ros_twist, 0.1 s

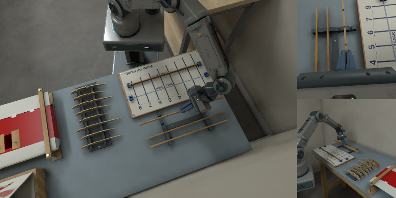R 574 295 70, 20 -54 -82, -94 -34 0, 3. Base. Camera 838 153 853, -37 -2 -93, -2 100 -1

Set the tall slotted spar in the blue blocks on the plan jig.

twist: {linear: {x: -0.205, y: -0.078, z: 0.015}, angular: {x: 0.00, y: 0.00, z: 0.00}}
gripper: {position: 0.000}
cmd_vel: {linear: {x: 0.000, y: 0.000}, angular: {z: 0.00}}
